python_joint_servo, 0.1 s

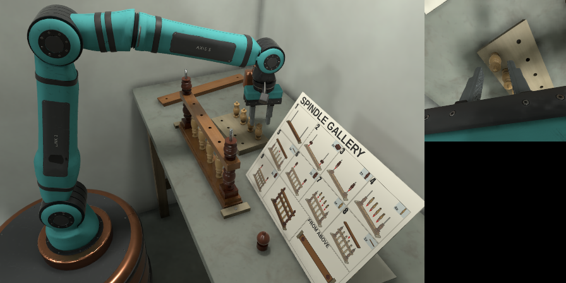R joints 0 9 96 0 75 -86, 737 1 96, -1 0 -100, -100 8 1, 42. Camera 413 -864 718, 15 78 -61, 98 -19 0
arm.servo_j([-0.002, 0.149, 1.684, 0.001, 1.312, -1.493])
arm.gripper.move(0.042)

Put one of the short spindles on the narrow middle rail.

arm.servo_j([-0.002, 0.159, 1.729, 0.001, 1.256, -1.493])
